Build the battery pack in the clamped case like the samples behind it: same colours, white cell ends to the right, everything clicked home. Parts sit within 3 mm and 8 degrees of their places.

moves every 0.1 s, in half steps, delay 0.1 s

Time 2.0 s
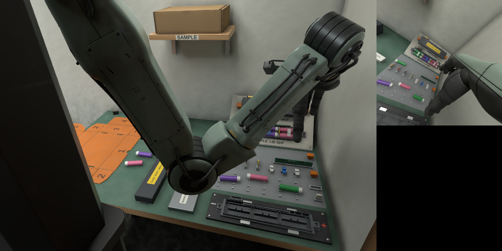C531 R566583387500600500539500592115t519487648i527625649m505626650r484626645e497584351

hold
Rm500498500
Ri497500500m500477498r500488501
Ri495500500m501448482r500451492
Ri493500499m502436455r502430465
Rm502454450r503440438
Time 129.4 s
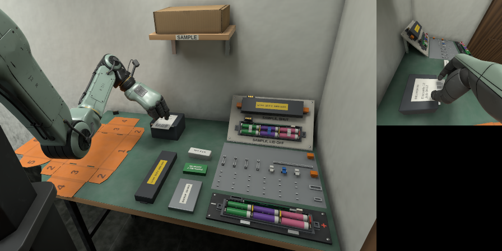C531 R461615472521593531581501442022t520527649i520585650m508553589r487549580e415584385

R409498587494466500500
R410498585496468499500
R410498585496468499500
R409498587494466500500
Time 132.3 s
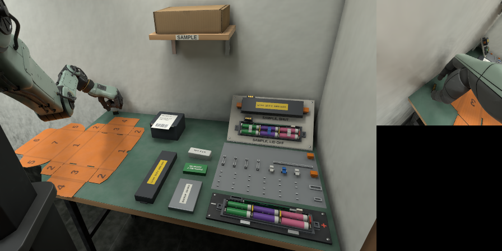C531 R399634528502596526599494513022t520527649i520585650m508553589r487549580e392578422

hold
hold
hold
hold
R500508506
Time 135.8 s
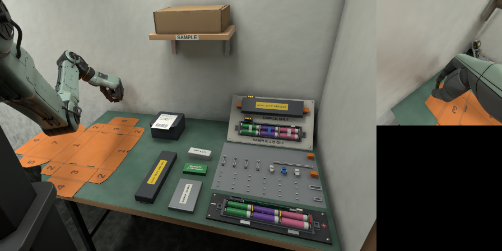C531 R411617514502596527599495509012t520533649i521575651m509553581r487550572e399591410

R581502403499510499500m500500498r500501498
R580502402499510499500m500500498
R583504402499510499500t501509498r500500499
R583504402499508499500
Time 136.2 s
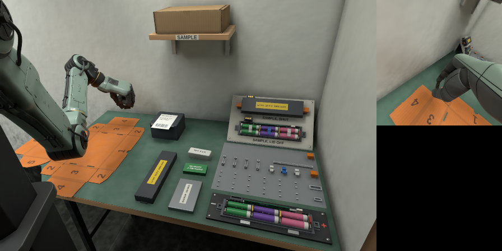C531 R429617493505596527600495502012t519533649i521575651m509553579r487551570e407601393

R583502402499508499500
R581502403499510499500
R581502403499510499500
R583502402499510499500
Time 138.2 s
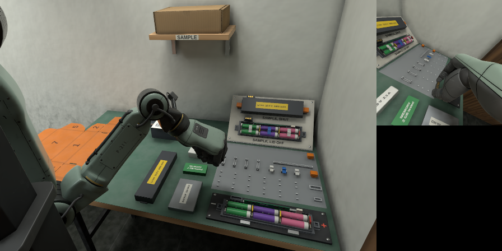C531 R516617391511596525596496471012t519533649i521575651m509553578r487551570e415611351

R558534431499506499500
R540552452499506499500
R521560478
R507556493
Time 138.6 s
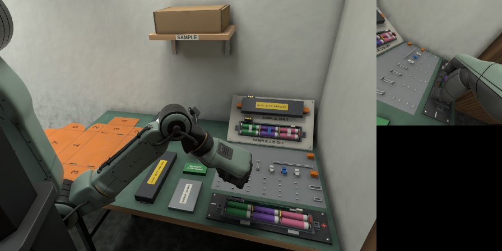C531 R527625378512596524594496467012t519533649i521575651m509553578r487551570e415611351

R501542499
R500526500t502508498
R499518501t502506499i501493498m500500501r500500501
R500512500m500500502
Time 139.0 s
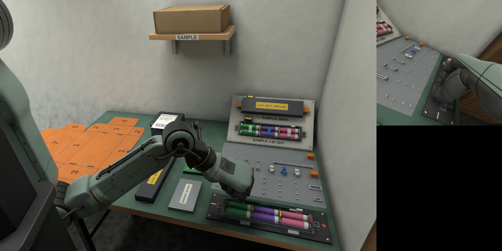C531 R527633377513596524594496467012t520533649i521575651m509553578r487551570e412611350

Rm500499503r500499502
Rt500507498r500499502
hold
hold
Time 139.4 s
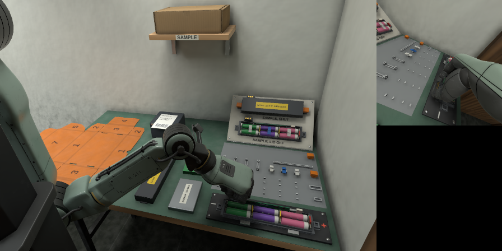C531 R527634377513596523594496467012t520532649i521575651m509552581r487550572e412611350

R500500500497500500500
R500502500
R501506501497502500500
R500510500
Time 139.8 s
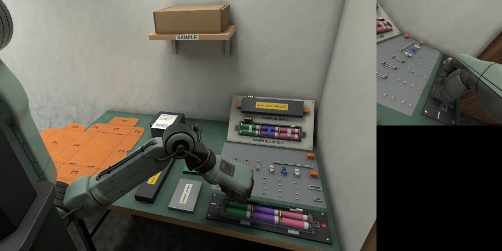C531 R528635377513597522594495467012t520532649i521575651m509552581r487550572e412611350

R500508500500500500500
hold
hold
hold
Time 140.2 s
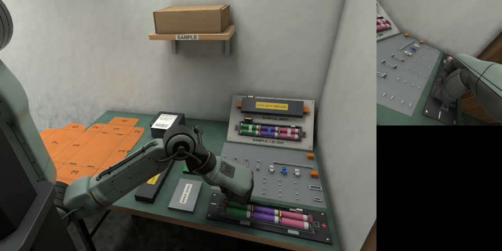C531 R528636377513597522594495466012t520533649i521575651m509552581r487550572e412611350

Rt500503499i500496499
Rt501500500i500499500
Rt500499500i500501500
hold
Rt500499500i500501500
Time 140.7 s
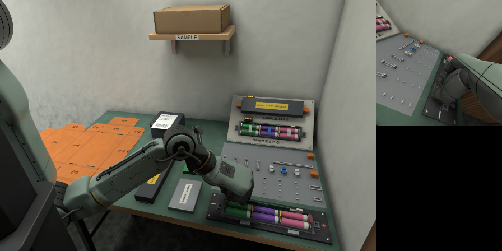C531 R528636377513597522594495466014t520531649i521577651m509552581r487550572e412611350

Rt500499500i500501500
Rt500495500i499505499
Rt500494500i499508499m500500503r500499504
Rt500496500i499506499m500498504r500499505
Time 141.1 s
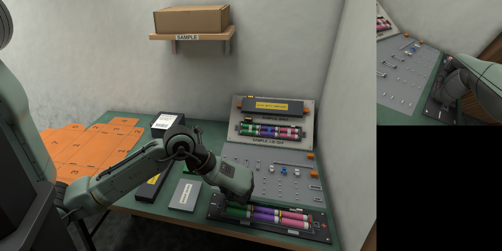C531 R528636377513597522594495466018t520529649i520580650m509552581r487550572e412611350

Rt499500500m499498505r500499505
R501494499t500502500m499499504r500500504
R500486500
R500478500t500502500i500499500m500501502
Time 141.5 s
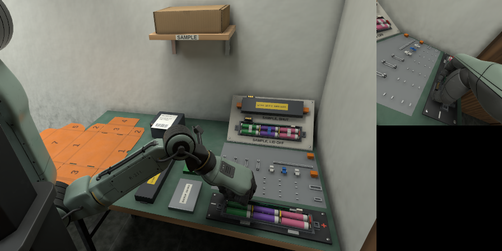C531 R528635377513597522594495466021t520527649i520585650m508550587r487548579e412611350

R500474500
R520472508499500501500
R556474526493500502500m500501501
R586482541489502503500m500501501
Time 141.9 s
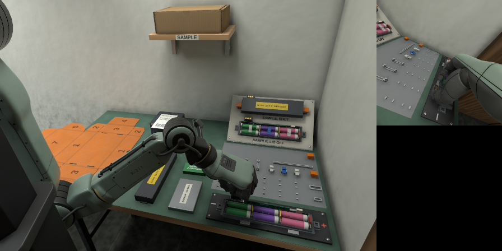C531 R531629378513597520594495466020t520529649i520584650m508551588r487549580e421611353

R604492550487502505500m500501501
R609496551487502505500
R607496550487502505500
R603498549486502503500
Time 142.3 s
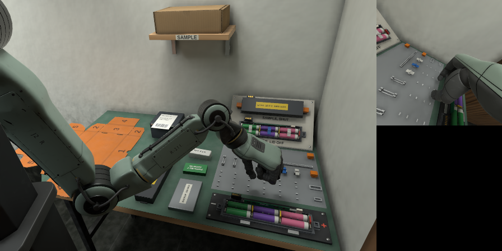C531 R554628389509599511594495465020t520529649i520584650m508552589r487549580e447604363

R596498545487502502500
R589498543490502502500
R579510536492502500500
R563528530492500500500
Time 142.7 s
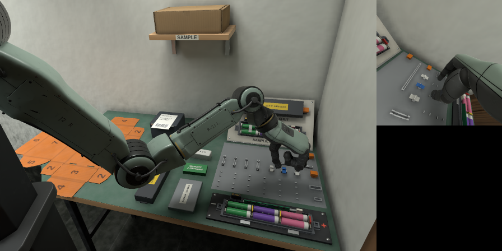C531 R575628399506600501593495464020t520529649i520584650m508552589r487549580e466593373

R540534519
R517522508
hold
R497502497
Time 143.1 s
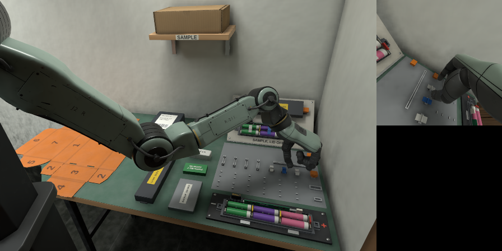C531 R582633402505600498593495464020t520529649i520584650m508552589r487549580e471589376

hold
hold
hold
R499504504t500504500i500497500
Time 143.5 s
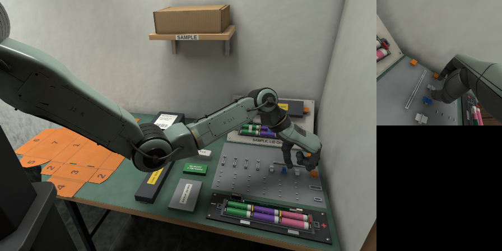C531 R582633402506600499593494464020t520529649i520584650m508552589r487549580e470589375

R499508507t500506500i501496500
R500508508i501495500
R500508508i501495500
R499510504t500504499i500497499m500500499r500500499
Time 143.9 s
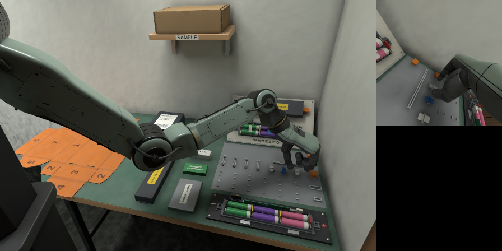C531 R582635403506600499593494464012t520534649i521580650m508552589r487549580e470589376

R499514501t500501500i499500500m500500501r500499500
R500516500t500501500i500499500m500500501r500499500
R500514500t500504499i500496499m500500498r500500498
R500508500t500499500i500500501m500501500r500501500
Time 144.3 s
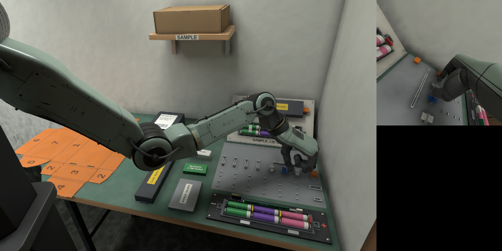C531 R582638404506600499593494464010t520536649i521578650m508552590r487548579e470589376

Ri500501500
Rr500500502
hold
Rt500502500i500499500
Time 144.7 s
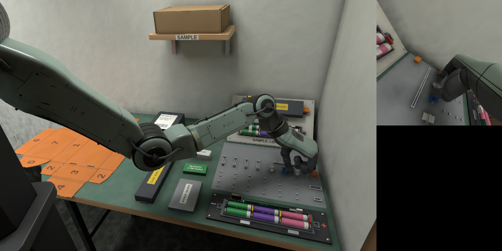C531 R582639404506600499593494464011t520535649i521577650m508553590r487548580e470589376

Rt500505500i500497501
Rt500505500
Rt500505500i500496500
Rt500504500i501494500
Rt500504500i501494500
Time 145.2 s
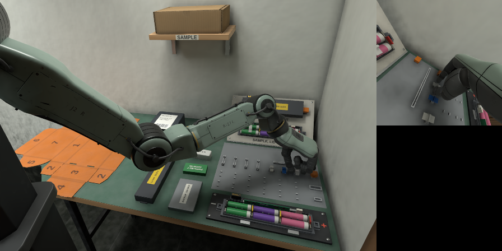C531 R582639404506600499593494464003t520541649i521574650m508553590r487548580e470589376

Rt500499500i501494500
Rt500502499i500498499
Rt500506498i500495498m500499498r500500498
Rt501508498i501494498m500499496r500500496
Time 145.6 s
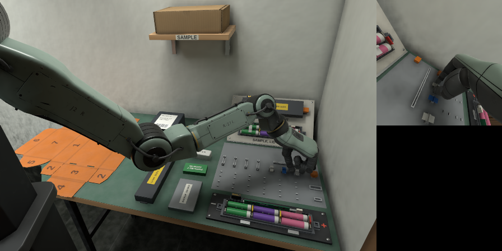C531 R582639404506600499593494464001t520541649i522570651m508553590r487548580e470589376

Rt500508498i501493498
R500492500t501508498i501493498m500500496r500500496
R500482500m500500496r500500497
R500470500i501492498m500500496r500500497
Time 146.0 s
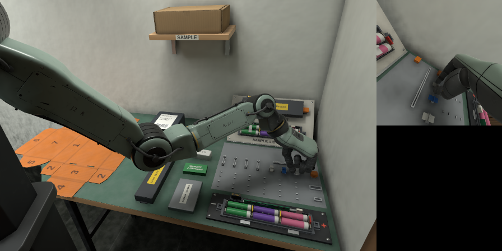C531 R582638404506600499593494464000t519543648i521569650m508552585r487548575e470589376

R498460496m500500496r500500497
R488456475
R478458451m500500496r500501497
R467476422
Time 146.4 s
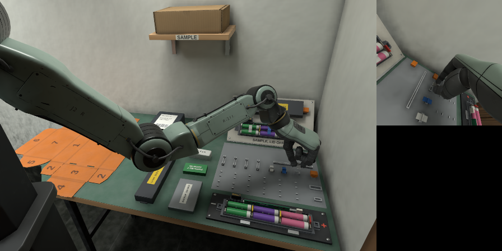C531 R580629400506600499593494465000t519543648i521569651m508552580r487549572e468591374

R458492402m500500497r500501497
R455502393m500501498r500501498
R454502395
R454502395m500501499r500502499
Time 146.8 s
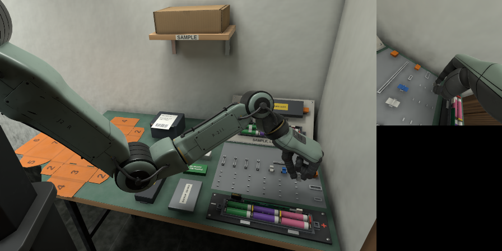C531 R571627378506600499593494465000t520543648i521569651m508553577r487550568e458600362

R457502398
R464510416
R473520441
R488520472
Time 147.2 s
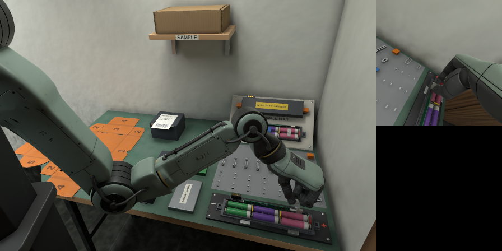C531 R562628358506600499593494465000t520543648i521569651m508554576r487552568e449604355

R497516492
R500510500
hold
hold
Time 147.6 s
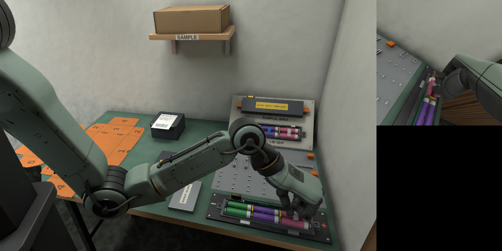C531 R561631356506600499593494465000t520543648i521569651m508554576r487552568e447605354

hold
R501502501501502499500
R501504501
R500506500
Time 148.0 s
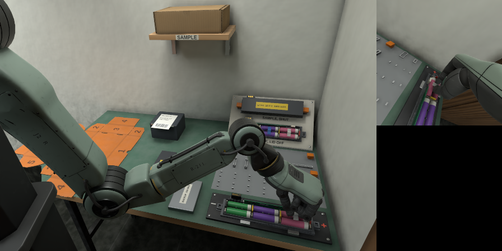C531 R562632356506600499593494464000t520543648i521569651m508554576r487552568e447605354

R500506500499500499500
hold
R499502501
hold
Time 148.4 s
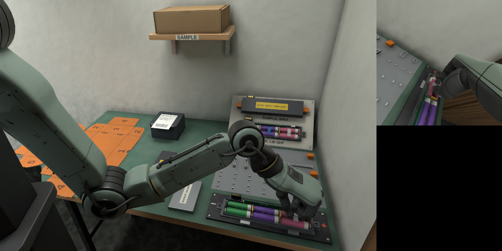C531 R562633356507600499593493464000t520543648i521569651m508554576r487552568e447605354

hold
Rt501505499i501494498
Rt500502499i500498499
Rt500499500i500501500
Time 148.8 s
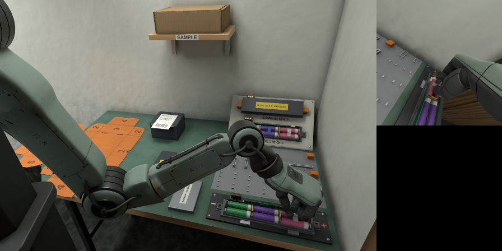C531 R562633356507600499593493464000t519542649i521569650m508554576r487552568e447605354

hold
Rt500499500i500501500
Rt500499500i500501500
Rt500497500i499503500
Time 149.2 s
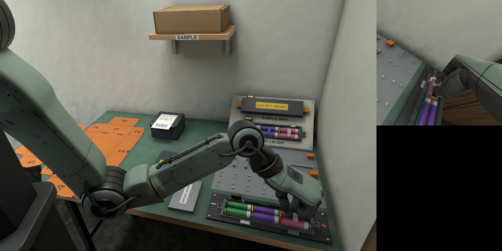C531 R562633356507600499593493464002t519541649i521571651m508554576r487552568e447605354

Rt500492500i499507500m500499503r500499503
Rt500491500m500497505r500499506
Rt501492500m500499509r500499506
Rt501495500i500501500m500500505r500499507
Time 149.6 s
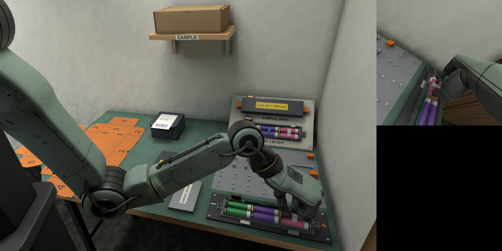C531 R562633356507600499593493464012t518533648i521578651m508551582r487551573e447605354

R500500500t502497500m500500504r500498505
R500498500m500500503r500498505
R500488500t502499501m499501504
R500478506t501500501m499500503
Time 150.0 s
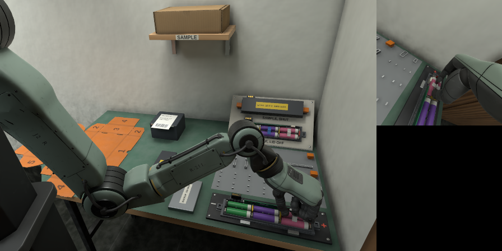C531 R562632356507600499593493464015t520530648i521578651m508552587r487548579e447605354

R506474531t500503500m500500503
R514478563t499504500m500500502
R520488589t499504500
R523496603500500503500
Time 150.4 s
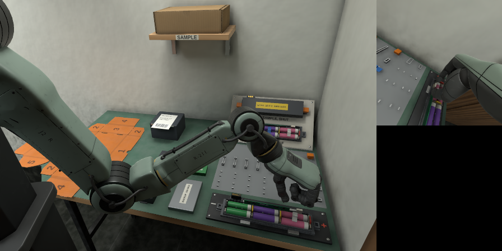C531 R564627369507600499593493464012t520534649i521578651m508552589r487548580e452603359

R525498607
R525500607
R524500608
R523502603500498500500
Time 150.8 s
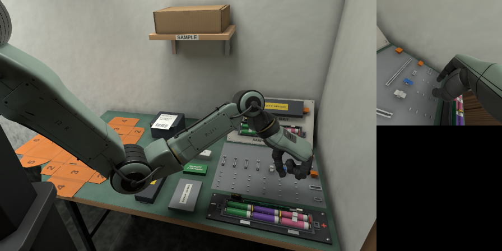C531 R570627393506600498593494464011t519535649i521578651m508552590r487548580e460597370

R517520575
R509536545
R505528518
R502512504
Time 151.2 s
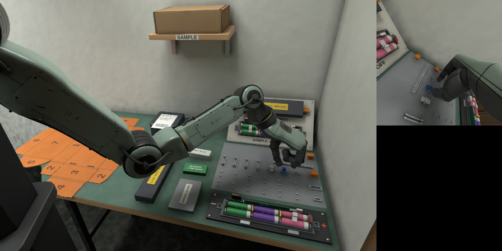C531 R573633405505600498593494464011t519535649i521578651m508552590r487548580e464594376

hold
hold
hold
R497506506
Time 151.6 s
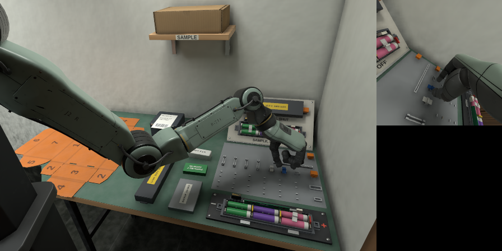C531 R573633405506600498593494464011t519535649i521578651m508552590r487548580e463594375

R497512511
R497516509
R500516503
R500516500
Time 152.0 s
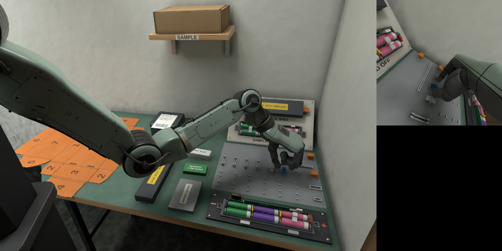C531 R572637407506600498593494464011t519535649i521578651m508552590r487548580e463594376

R501514499
R500508500
R500502500
hold
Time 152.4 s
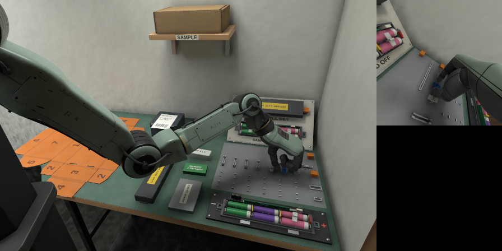C531 R572639406505600498593494464011t519535649i521578651m508552590r487548580e463594376

hold
Rt500502500i500496500
Rt500505500i501493500
Rt500505500i501493500
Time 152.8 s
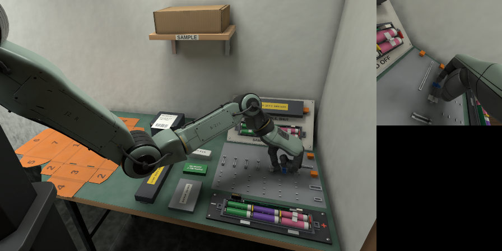C531 R572639406506600498593494464007t520537649i521574651m508552590r487548580e463594376

Rt500505500i501493500
Rt500505500i501493500
Rt500505500i500498499
Rt500503499i500495498
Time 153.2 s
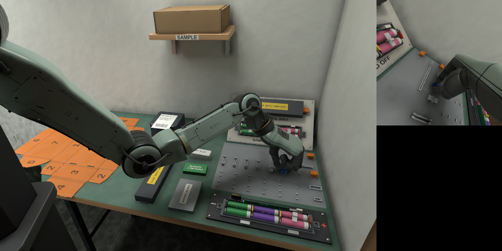C531 R572638406506600498593494464000t520541649i522570651m508552590r487548580e463594376

Rt500506498i501491497m500500497r500500498
R500498500t501507497i502490497m500500496r500500496
R500492500t501508497i502489497
R497482500m500500496r500500496
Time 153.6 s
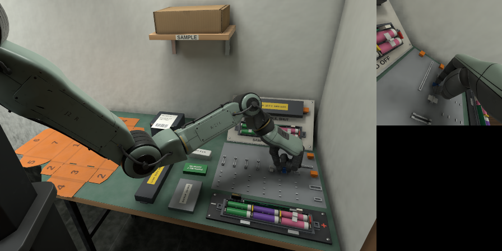C531 R572638406506600498593494464000t519542649i522568651m508552586r487548576e463594376

R497470500t501508498m500500496r500500497
R497462497i501491497m500500496r500500497
R488454478m500500496r500501497
R472456454
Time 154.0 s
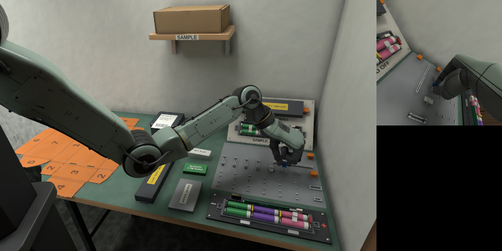C531 R571630404506600498593494464000t519541649i522567650m508552581r487549572e462594375

R453474427m500500496r500501497
R440492407
R437502398i501492498m500501497r500501497
R437502398
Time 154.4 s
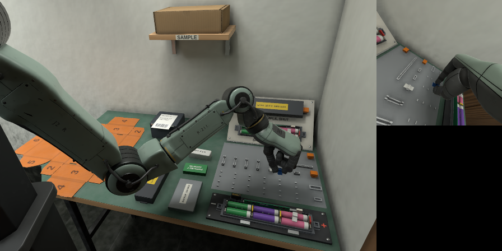C531 R559626386506600499593494464000t519541649i522567651m508553577r487550569e451602365

R437502398
R438504402m500501499r499502499
R447512419
R463520443
